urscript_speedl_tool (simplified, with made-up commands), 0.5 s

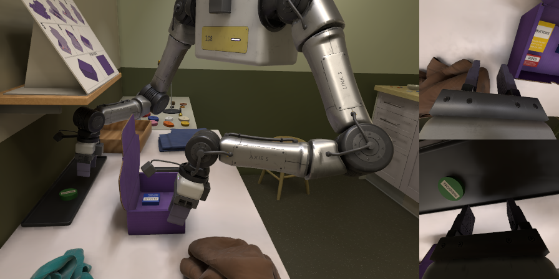R -403 439 923, -14 99 -1, -11 0 99, 65. L -63 395 601, -34 94 -4, -9 1 100, 36. Base. Camera 507, 1 33 94, 100 -4 0

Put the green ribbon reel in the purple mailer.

right: speedl(in_tool([0.070, -0.133, 0.020, 0.00, 0.00, 0.00]), a=5)
right: rq_move(80)
left: speedl(in_tool([0.000, 0.000, 0.000, 0.00, 0.00, 0.00]), a=5)
left: rq_move(158)
set_base([0.000, 0.000, 0.000])
